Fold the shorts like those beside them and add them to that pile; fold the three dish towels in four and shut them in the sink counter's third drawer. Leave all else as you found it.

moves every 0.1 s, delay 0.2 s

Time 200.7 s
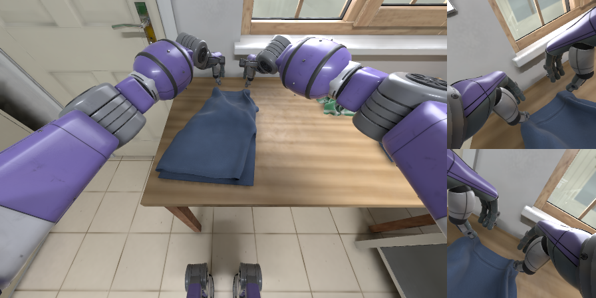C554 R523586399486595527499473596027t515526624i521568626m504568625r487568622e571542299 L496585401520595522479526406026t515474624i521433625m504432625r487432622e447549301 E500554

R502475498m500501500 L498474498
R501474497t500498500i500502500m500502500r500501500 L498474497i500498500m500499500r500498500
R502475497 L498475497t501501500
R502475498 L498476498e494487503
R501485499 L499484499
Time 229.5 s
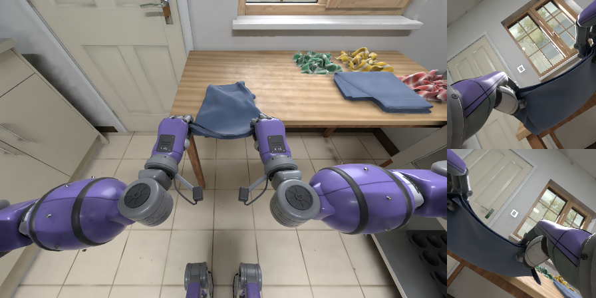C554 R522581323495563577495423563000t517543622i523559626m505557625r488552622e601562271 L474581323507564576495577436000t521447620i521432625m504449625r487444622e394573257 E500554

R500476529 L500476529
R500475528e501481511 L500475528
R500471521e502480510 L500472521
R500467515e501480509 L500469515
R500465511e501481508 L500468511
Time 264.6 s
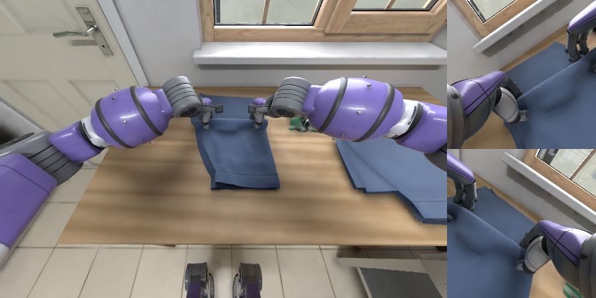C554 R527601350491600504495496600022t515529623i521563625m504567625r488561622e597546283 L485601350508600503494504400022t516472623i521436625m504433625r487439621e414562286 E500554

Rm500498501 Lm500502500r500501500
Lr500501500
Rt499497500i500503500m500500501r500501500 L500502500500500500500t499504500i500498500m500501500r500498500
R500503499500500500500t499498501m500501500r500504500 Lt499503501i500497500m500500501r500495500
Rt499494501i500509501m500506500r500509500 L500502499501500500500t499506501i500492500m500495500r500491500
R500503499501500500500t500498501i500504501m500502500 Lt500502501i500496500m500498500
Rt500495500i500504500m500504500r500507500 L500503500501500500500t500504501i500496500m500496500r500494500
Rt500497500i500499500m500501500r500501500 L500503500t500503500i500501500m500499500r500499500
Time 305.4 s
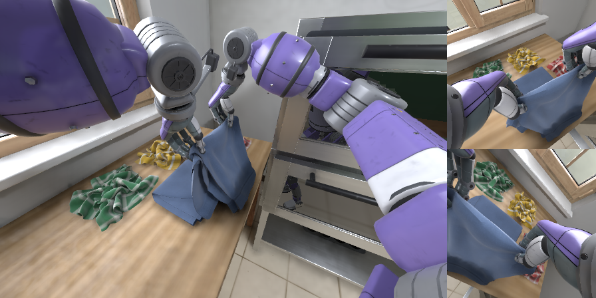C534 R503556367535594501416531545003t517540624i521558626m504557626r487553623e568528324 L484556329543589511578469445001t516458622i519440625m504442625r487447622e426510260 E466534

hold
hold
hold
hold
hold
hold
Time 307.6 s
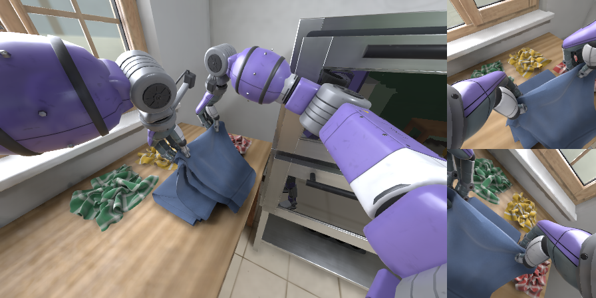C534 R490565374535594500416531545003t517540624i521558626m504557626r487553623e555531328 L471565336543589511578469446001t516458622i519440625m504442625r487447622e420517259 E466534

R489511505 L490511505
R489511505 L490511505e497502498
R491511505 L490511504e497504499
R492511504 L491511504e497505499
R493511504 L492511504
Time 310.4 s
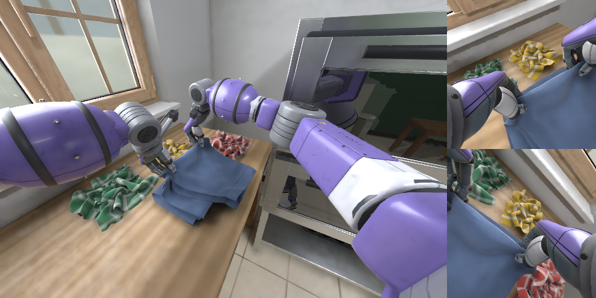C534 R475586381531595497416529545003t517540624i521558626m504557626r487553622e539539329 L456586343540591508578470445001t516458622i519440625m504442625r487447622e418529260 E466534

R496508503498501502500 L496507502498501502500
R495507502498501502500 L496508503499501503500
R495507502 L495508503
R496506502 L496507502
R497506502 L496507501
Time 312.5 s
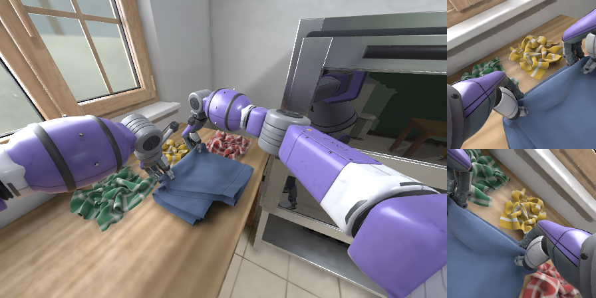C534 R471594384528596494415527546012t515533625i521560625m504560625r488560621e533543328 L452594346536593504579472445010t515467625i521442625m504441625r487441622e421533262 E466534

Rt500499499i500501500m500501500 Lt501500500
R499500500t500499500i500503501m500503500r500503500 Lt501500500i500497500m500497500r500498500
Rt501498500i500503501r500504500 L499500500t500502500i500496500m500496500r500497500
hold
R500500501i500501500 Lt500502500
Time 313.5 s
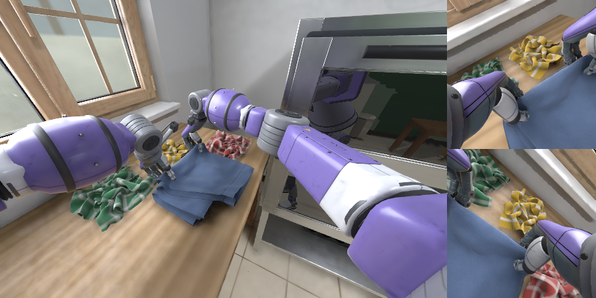C534 R470594384528596494415527546027t515526624i521568626m504568625r487569621e532543328 L452594346536593504579472445027t515474625i521432626m504432626r487432622e420533262 E466534

hold
Rt500498500i500502500m500502500r500502500 Lt500501500i500499500m500499500r500498499
Rt500496500i500504500m500504500r500503500 L500499500t500503500i500497500m500497500r500496499
Rm500503500
Lr500498500
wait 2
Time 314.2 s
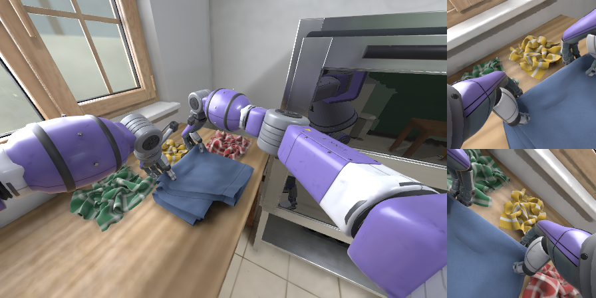C534 R471594384528596494415527546035t515522624i521572626m504572625r487572621e532543328 L452594346536593504579472445035t514478625i521428626m504428626r487427621e420533262 E466534

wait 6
R497499501500500501500t500499500m500501500r500501500 L497500502501500501500t501501500m500499500
R495499503501500502500 L495499503i500499500r500499500
R493499503501500502500 L493499503501500502500
R494499503501500502500t500499500i500501500m500501500r500501500 L494499503502500502500t500501500
R494499503501500502500 L494499503502500502500t500501500
R494499503501500502500t500499500 L494499503501500502500t500502500i500499500m500499500r500499500
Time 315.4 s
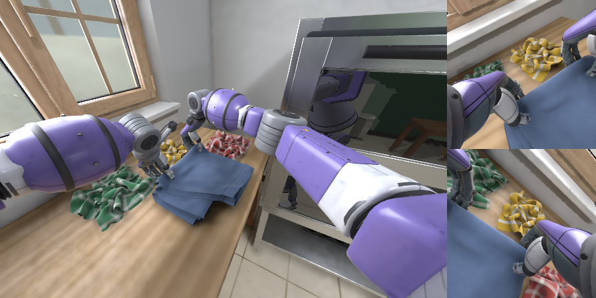C534 R468593385525597495415524546037t515521624i521572626m504573625r487573621e531543327 L449594347534594506579475444036t515479625i521427626m504427626r487427621e420533262 E466534

R494499503501500502500 L494499503501500502500t500501500
R494499503501500502500t500499500i500501500m500501500r500501500 L494499503502500502500t500501500
R493499503502500502500 L493499503502500502500
R493499503502500503500t500499500 L493499503501500502500t500501500i500499500m500499500r500499500e501496501
R494499503 L494499503501500502500
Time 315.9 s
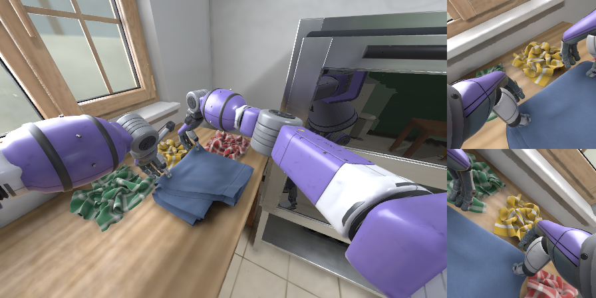C534 R464592387521598497414520546039t515520624i521574626m504574625r487574621e528543327 L445593349530595509580480444039t515480625i521426626m504426626r487426621e420533262 E466534

R495499503501500502500t500499500i500501500m500501500r500501500 L495499503501500502500t500501500
R494499503501500502500 L494500503501500502500t500501500
R495499503501500502500 L494499502501500502500
R496495502 L496495501501500501500
R497491501 L498491501
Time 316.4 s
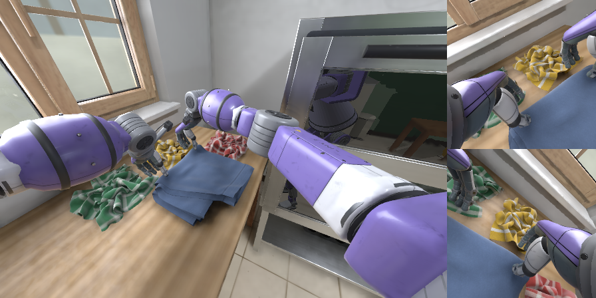C534 R461592389517598499413516547041t514519624i521575626m504575625r487575621e526543327 L442593350527596510581483443041t515481625i521425626m504425626r487425621e420531262 E466534

R498488500 L499489501
R499488501 L499488501
R499488501 L498488501
R499488500t501498500i500501500m500501500r500501500 L498487501t500501500i500499500m500499500r500499500
R500485500501500501500 L499484500501500502500
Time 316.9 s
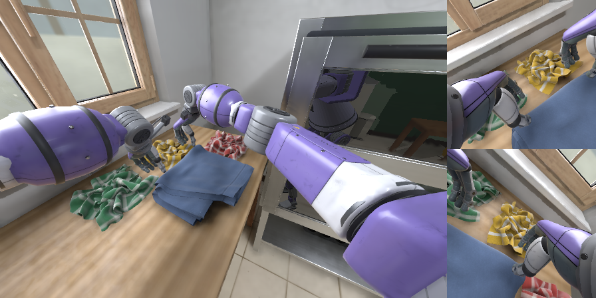C534 R460586389517599499413516547041t514519624i521575626m504575625r487575621e524540326 L441587351527596511581484443041t515481625i521425626m504425626r487425621e420529261 E466534

R501482500502500503500i500502500m500501500r500502500 L501481498502500503500t500502500i500498500m500498500r500498500
R502479499502500504500t500499500e516491503 L502478498502500503500e500484497
R502479499502500504500t500498500m500502500r500502500 L502479498502500503500r500498500
R502479499502500503500 L502479498502500503500t500501500i500499500m500499500
R502480499501500503500 L501480498502500503500
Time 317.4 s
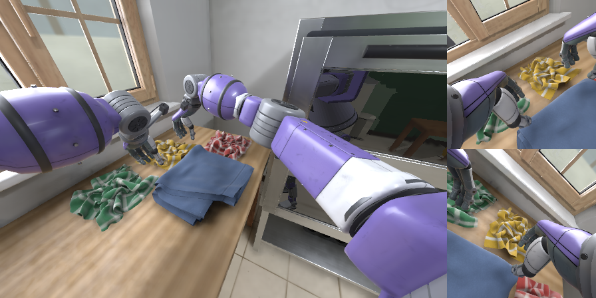C534 R461576389512599502412509547046t515517624i521577626m503577625r487578621e529536328 L442576350522596514581489443045t515483625i521423626m504423626r487422621e419523260 E466534

R501488499 L501487499
R500496500500500501500 L501496500
hold
hold
B500500501
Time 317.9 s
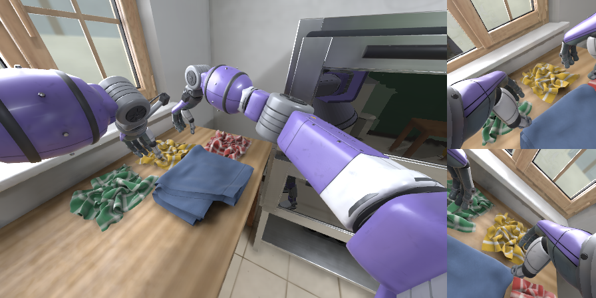C534 R461571389509600503412507547047t515516624i521577626m503578625r487578621e531535328 L442572350520597515582492443046t515483625i521423626m504423626r487422621e419520260 E466534

B501496509
B503490523
L500500501 B506483540
B508476554
B509472564
B510470570
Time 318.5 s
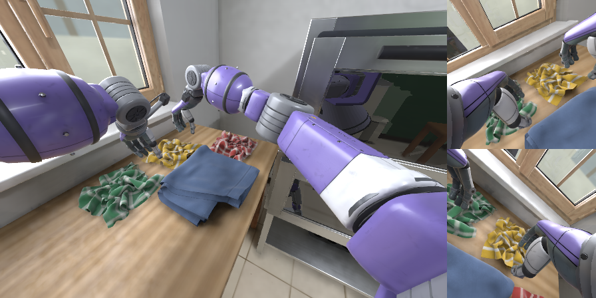C534 R461571389509600503412507547047t515516624i521577626m503578625r487578621e530535330 L442572350520597515582492443046t515483625i521423626m504423626r487422621e419520259 E466534

B511469572
B511471568
B509474560
B506480546
B504487531
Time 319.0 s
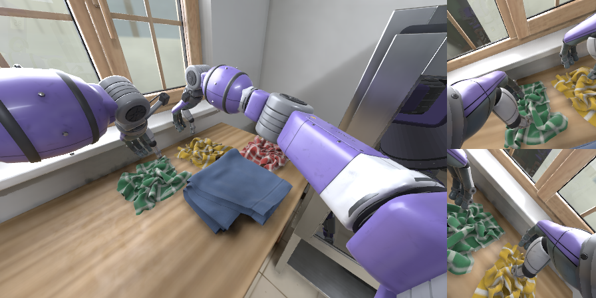C534 R461572389509600503412507547047t515516624i521577626m503578625r487578621e530535329 L442572350520597515582492443046t515483625i521423626m504423626r487422621e419520258 E466534

B502494515
hold
hold
hold
hold
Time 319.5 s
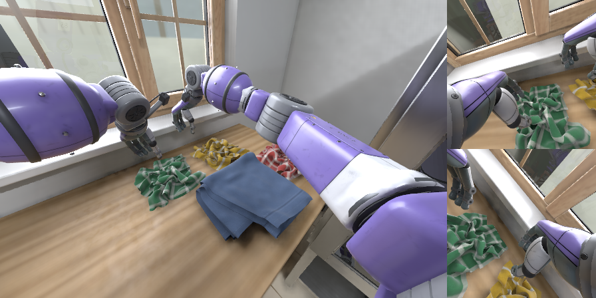C534 R461571389510599503412507547047t515516624i521577626m503578625r487578621e531535328 L442572350520597515582492443046t515483625i521423626m504423626r487422621e419520260 E466534

hold
E505500
E526497
E554493
E578490
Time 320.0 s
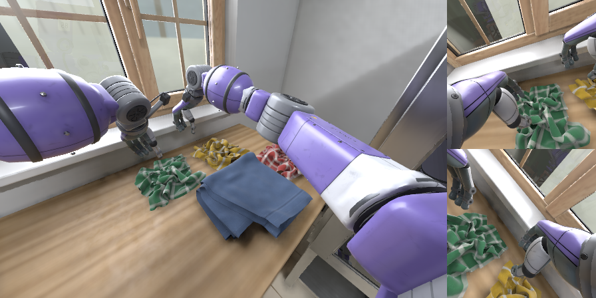C534 R469572391510600503415507552047t515516624i521577626m503578625r487578621e536535326 L448572353521597514579492439046t515483625i521423626m504423626r487422621e421520264 E469534

E583489
E565492
hold
hold
hold
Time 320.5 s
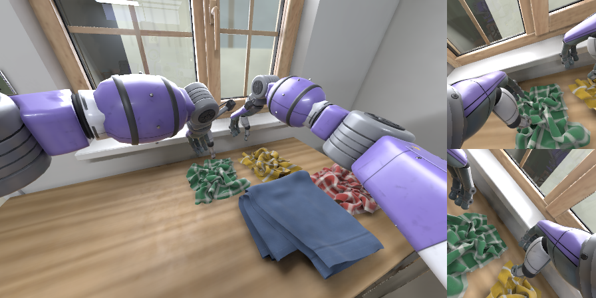C531 R524573391510600499437507577047t515516624i521577626m503578625r487578621e566536308 L492573362525597506554492416046t515483625i521423626m504423626r487422621e437521287 E488532

hold
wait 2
R500500499500499500500t500501500m501499500 Lr500501500
R500503495500495501500 L498504497500504501500r501500500
R500507490500491501500m500499500r500499500 L496507494501508503500r500501500
R501510487500488502500 L495509493501509504500
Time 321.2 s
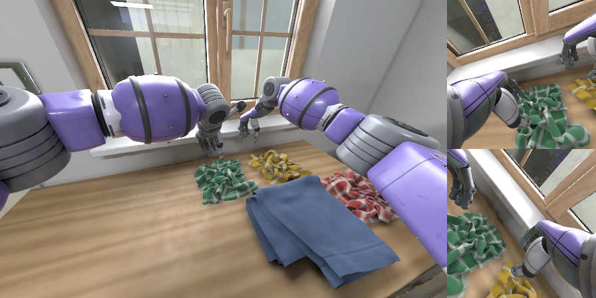C531 R526573390510600499436507577047t515516624i521577626m504578625r487578621e568536307 L493573362525597506552492415046t515483625i521423626m504423626r487422621e437521288 E489532

R500509486499487502500i500499500 L496509493500509504500t500499500i500501500m500501500
R501509487499488502500t500501500m500499500 L496509493500509504500
R500509487500488502500t499500500r500499500 L495509493501510503500i500502500r500501500
R500509487500488502500t500501500 L495509493501510503500i500501500
R500508487499488502500i500499500 L495509493500509504500t500499500m500501500
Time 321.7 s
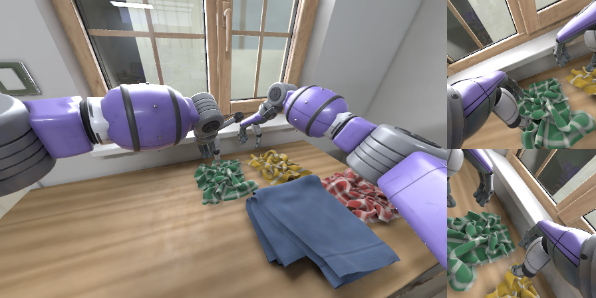C531 R526577384507600501421505562045t515517624i521576626m504577625r487577621e575541305 L491578358519598504538496407044t515483625i521424626m504423626r487423621e431523286 E489532

R501509487499488502500t500501500m500499500 L496509493500509504500
R501509487499488502500t500501500r500499500 L496509493500509503500i500501500r500501500
R500510487499488501500t500504500i500497500m500498500 L496509492501509503500t500499500
R500509487500488501500t500501500i500499500m500499500r500498500 L495508493501509504500i500502500m500501500e491498496
R500509487500488502500 L495509493500510504500t500499500i500501500
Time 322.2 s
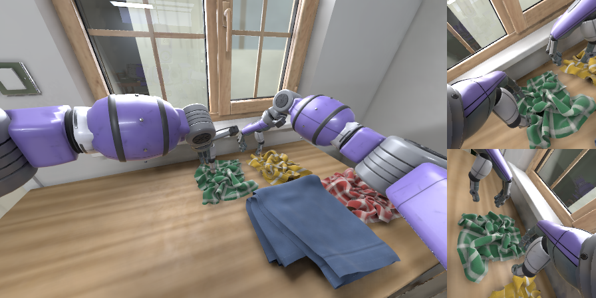C531 R526582377503600501410502543043t515518624i521575626m504575625r487576621e578545303 L488582355513599502522499402042t515482625i521425626m504424626r487424621e425524285 E489532

R500508487499488502500t500500501m500499500 L496508493500509503500r500501500
R500509487499488502500t500501500 L496510493501509503500t500499500
R500509487499488502500t500501500i500499500 L496508493501509503500i500501500m500501500r500501500
R501509487499488502500 L495509493500509504500t500499500
R501509488500488502500m500499500r500499500 L496509493500509504500r500501500
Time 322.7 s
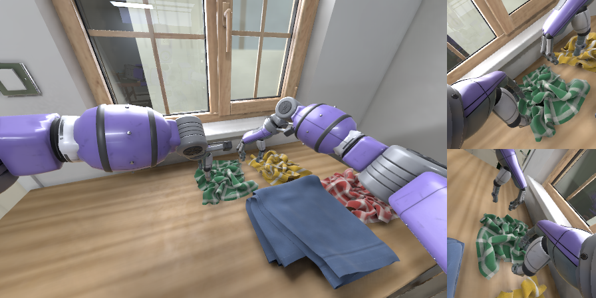C531 R526588369499600501402499519039t515520625i521574626m504574625r487575621e581549301 L485588350506600502503502400040t515481625i521426626m504426626r487425621e421525283 E489532

R500509488500488502500 L496509493501509504500t500499500m500501500
R500509488499489501500 L496508493501509503500t500499500
R500505492499493501500 L497505495500506502500
hold
R500500500500499500500
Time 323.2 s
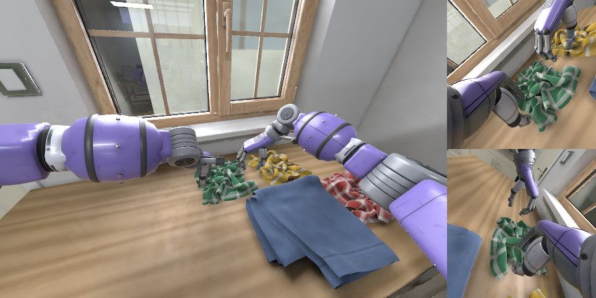C531 R526592363496600500400496500038t515520624i521573626m504573625r487574621e581552300 L483592347500600502487502401038t515480625i521427626m504427626r487426621e417527282 E489532

hold
hold
R501505499500498500500t500501500i500499500r500499500 L501505501t500499500i500501500m500501500r500501500
R502510497500496500500i500498500 L502510501t500498500i500502500m500502500r500502500
R502512497500494500500t500505499i500496499m500499500e499502501 L502512500501500500500t500495499i500504499m500502499e503504502
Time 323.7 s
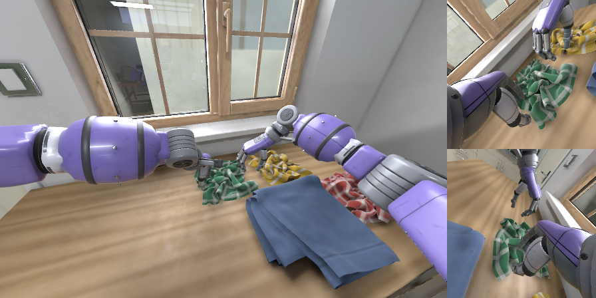C531 R526592363496600500400496499038t515520624i521573626m504573625r487574621e581553300 L483592347500600502487502401038t515480625i521427626m504427626r487426621e418527282 E489532

R501511497500494500500t500502500i500499500m500498500r500499500e498501501 L502511500t500498500i500502500m500502500
R501511497500494500500t500503500i500498500m500499500 L502512500t500496499i500503499m500502499r500501500
R501512497500494500500t500499500i500501500r500498500 L502511501t500499500i500501500m500501500r500502500
R502513497500494500500t499500500i500499500m500499500 L502513500t500497500i500502500m500501500
R502512497500495500500t500499500 L502512500501500500500t500501500i500499500
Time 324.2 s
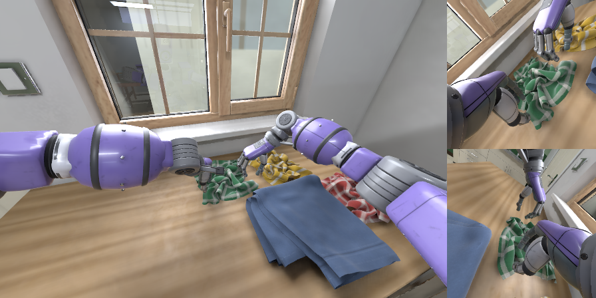C531 R527598362496600500401496488033t515524624i521570626m504571625r487572621e579554301 L484598347500600503487503401030t515476624i521431625m504430625r487428621e419530283 E489532

R501511498 L501511500i500499500
R500509499 L500509500
R500508500i500501500 L500508500
R500509500 L500509500
R500509500 L500509500
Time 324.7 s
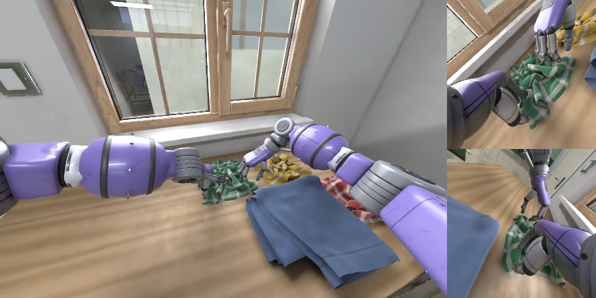C531 R527603360496600500402496483033t515523624i521570626m504570625r487571621e578557301 L485603347500600504487504401030t515476624i521431625m504431625r487430621e420533284 E489532

R500509500 L500509500
R500509500 L500509500t500498500i500501500m500501500r500504500
R500508500 L500508500t500493499i500503499m500502499r500505500
R500505500 L500505500t500492498i500504499m500502499r500505500
Lt500494499m500502500
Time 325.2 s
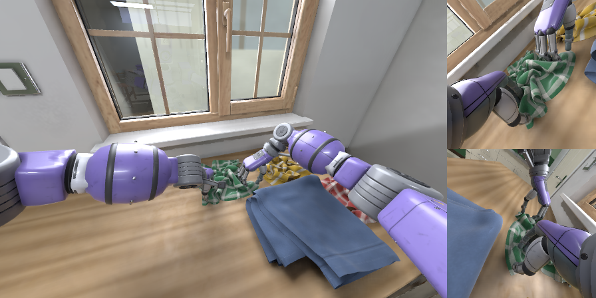C531 R527608360496600500402496483033t515523624i521571626m504570625r487571621e578559300 L485608347500600504487504401029t515475624i521431625m504431625r487432621e420536284 E489532

R500500500 Lt500499500i500501500r500502500
Lt500502501
Lt500503501i500499501r500502500
R500501500 L500501500t500503501
R500502500
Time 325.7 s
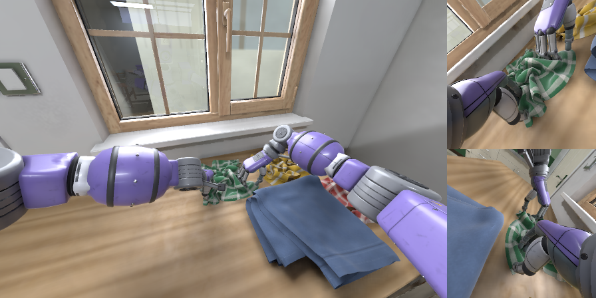C531 R527609360496600500402496483033t515523624i521571626m504570625r487571621e577559300 L485609347500600504487504401022t515470623i521434625m504433625r487437621e420537284 E489532

L500502500r500501500
Lm500501500
Lr500501500
Ri500499500
hold
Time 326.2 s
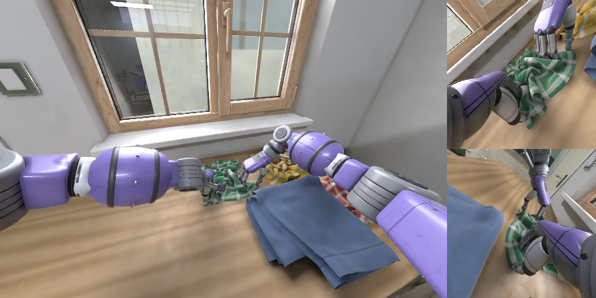C531 R527609360496600500402496483033t515523624i521570626m504570625r487571621e577559300 L485610347500600504487504401023t515472624i521433625m504434625r487439621e420537284 E489532

R500501500 L500501500t500501500
R500502500 L500502500
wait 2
Rt500501500
Rt500502500i500498500r500496500
Rt500508499i500495499m500498500r500494500 Lm500499500r500497500
Rt501516497i500490498m500495499 Lr500494500
Rt502524493i499486496m500492498r500496500 L500501500501500499500t500501501
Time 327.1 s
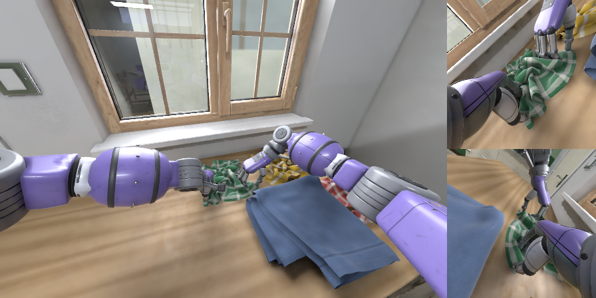C531 R527610360496600500402496483026t515527624i521567625m504569625r487566621e577559300 L485610348500600504487504401023t515472624i521433625m504434625r487437621e420537284 E489532

Rt502522492i499487496m500492497r500496500 Lt500499500i500501500r500501500
R500500501500499501500t501511496i500492498m500494499r500496500 Lt501491498i500505499m500503499r500505500
Rt501505499i500495499r500496500 L500502500t502481494i499511497m500506498
Rt501503499i500495499r500497500 Lt503475491i499514496m500508498e502497501
R500500500t500505499i500494499m500497500r500496500 L500501500501500500500t502480492i499512496m500507498r500502500
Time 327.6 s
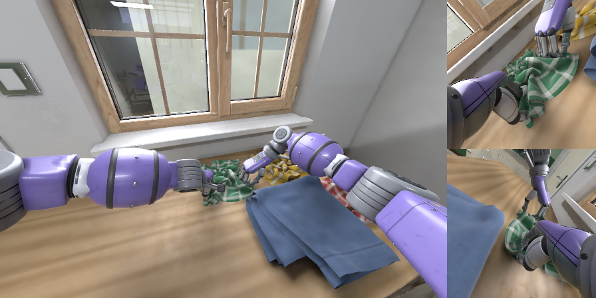C531 R527610361495600500402495482002t516543620i521558623m504561623r487561621e577559300 L485610347501600505487505401011t516464622i521438624m504437624r487438621e420538284 E489532

Rt500502500i500495499m500498500 Li500509497m500505499r500503500
Rt500505499i500494499m500497500r500497500 L500500500t502487494i500511496m500504499
R500501500499500501500t500505499r500498500 Lt502487495i500511497r500503500
Rt500508498i499493498m500496499r500498500 Lt502486494i500512496m501504499
Rt500507498r500498500 L500500500501500500500r500503500
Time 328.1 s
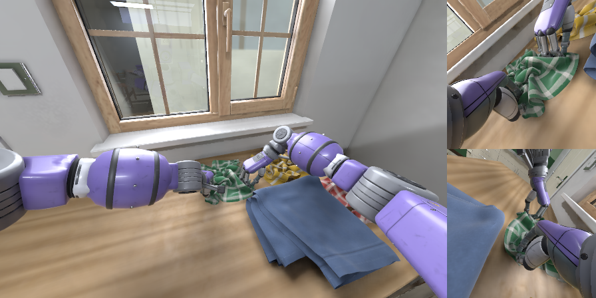C531 R527610361495600499402495482002t516542621i521557624m504559624r487557622e577559300 L485610347501600506487506401000t516455620i521441624m504443623r487442621e420537284 E489532

Rt501512495i499489496m500495498 Lt502484493i499514495m500505499
Rr500498500
R501501500500500501500t502518492i500485495m501493498 Lm500506498r500501500
Rt502519491i500484494 Lt502482492i499515495r500502500
Rt502520490m501493497 L500501500501500500500m501506498
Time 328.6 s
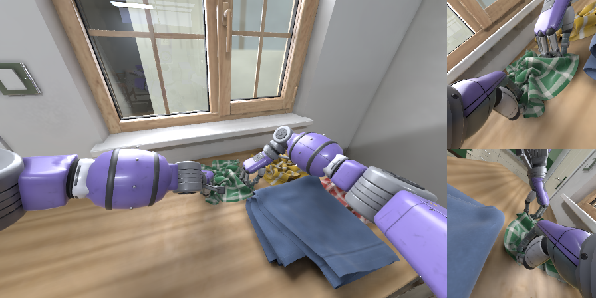C531 R527610360494600499402494482000t516542622i521558625m504558624r487554622e577560300 L485610347501600507487507401000t517455621i521442624m504444624r487445621e420537284 E489532

Rt502521490i498483493m500492497r500498500 Li499516494
Lt502481491i499517494m500507498r500502500
Lm500507497
Rt502522490i498482493 Li500517493
Lt503479490i500518493m501507497r500501500
Rm501492497r500499500
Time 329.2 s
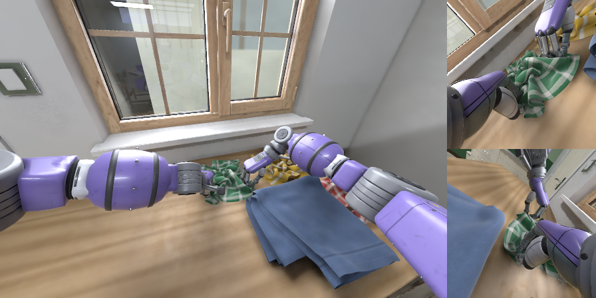C531 R527610360493600499402493482000t516542622i521557626m504556625r487552622e577560300 L485610348501600508487508401000t516456621i520442625m504445624r487448621e420537284 E489532

Rt502523489i499481492 Lm500507497
Lr500501500
Rm500492496r500499500
L499501501
hold
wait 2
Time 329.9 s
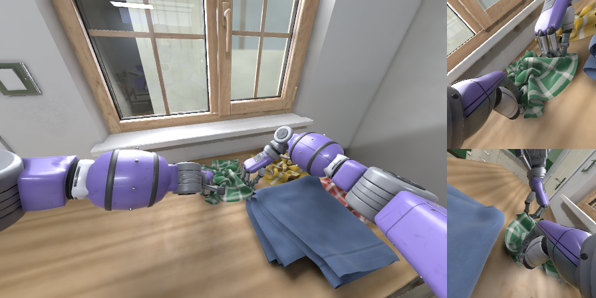C531 R527610360493600499402493482000t515542622i519558626m503555625r487551622e577560300 L485610348501600508487508401000t515456622i519442625m504446625r487449621e419537284 E489532

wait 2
R500499501 L500498500
R500496501 L500495500
R500493500 L500493500
R499492500 L500492500
R500488500 L500488500
R499485500 L499485500
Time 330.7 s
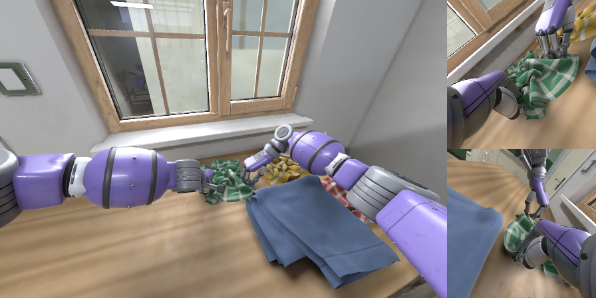C531 R527607361493600499402493482000t515542622i519558626m503555625r487551622e577559300 L485608347501600507487508401000t515456622i518442625m504446625r487449621e419536283 E489532

R500482500 L499483500
R500483500 L499482500
R500483500e504490501 L499483499
R500483500 L498483499e498487498
R500482500 L498483499e497486497
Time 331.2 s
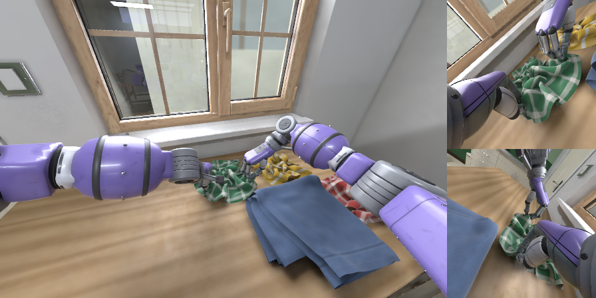C531 R527597360493600499402493482000t515542622i519558626m503555625r487550622e579555301 L484598347501600508487508401000t515456622i518442625m504446625r487449621e417531282 E489532

R500484500 L498483500
R500490500 L499490500
hold
hold
hold
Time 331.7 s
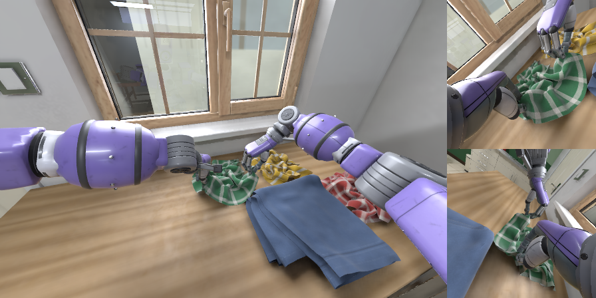C531 R527592360493600499402493482000t515542622i519558626m503555625r487550622e579552301 L483592347501600507487508401000t515456622i518442625m504446625r487449621e416527281 E489532

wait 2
R498491498500503501500 L493491497
R497481496500505500500 L486481494
R496476495500506500500 L482476492
R495477495500506500500 L482477492
R496478495500506500500 L482477493e485485486
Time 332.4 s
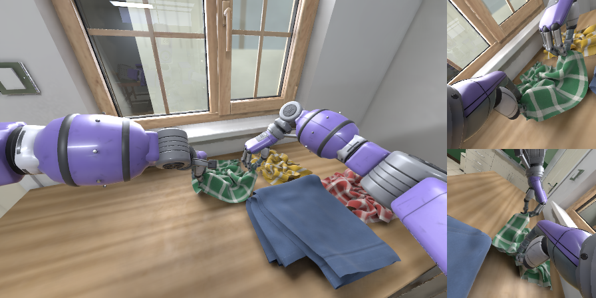C531 R526586359493600499401493488000t515542622i519558626m503555625r487550622e582550300 L479586345501600508487508401000t515456622i518442626m504446625r487449621e412523278 E489532

R497478495500506500500 L482477493e486486486
R497477495500506501500 L483477492e486486485
R496477495500506501500 L483478492
R494479492500506500500 L484480491
R493481489500506500500 L484481490
